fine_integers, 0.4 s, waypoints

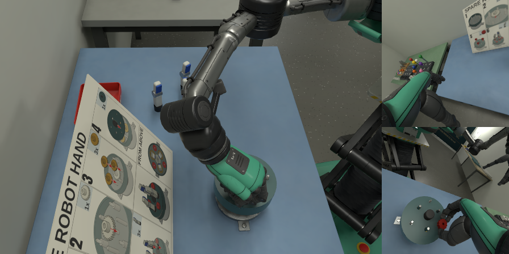R 572 -149 113, 0 0 -100, -45 89 0, 22, tips 15 27 124, 25 64 126, 5 65 125, -10 43 56, -22 42 51. L 543 178 241, 0 0 -100, -100 0 0, 96, tips 15 12 123, 21 -106 124, 4 -106 125, -12 -107 122, -28 -104 102. Base. Camera 849 8 686, -42 -46 -78, -75 66 2
57184,-14933,11317,7277,-30527,37,2229,1455,2705,12409,2488,6408,12570,530,6461,12539,-1025,4322,5594,-2189,4152,5107,54259,17816,24080,22207,-22196,-9,9600,1513,1201,12309,2107,-10567,12423,402,-10621,12530,-1249,-10690,12154,-2810,-10440,10220,0,0,0

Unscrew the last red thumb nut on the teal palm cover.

57070,-15092,11855,-6717,-30668,44,3167,1455,2305,12409,2370,7167,12550,630,6961,12490,-1021,4192,6039,-2097,3825,5547,54239,17778,24158,22221,-22202,4,9600,1513,1201,12309,2107,-10567,12423,402,-10621,12529,-1249,-10690,12154,-2810,-10440,10220,0,5,1
